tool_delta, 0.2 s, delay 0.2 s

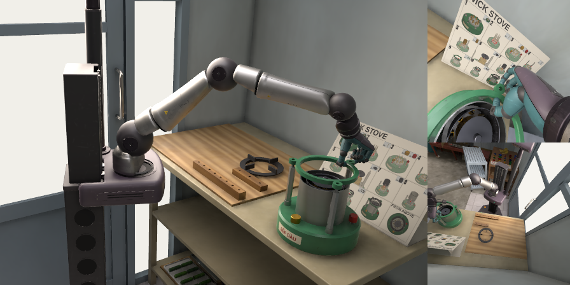R 452 565 1290, -6 100 2, 86 4 50, 20, tips 16 22 107, 18 70 108, 6 45 63, -10 43 56, -22 42 51. Base. Camera 776, 2 37 93, 100 -6 0

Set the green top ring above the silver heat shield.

R499501513501500500485t502517491i502484494m500500500r500499500l501499500
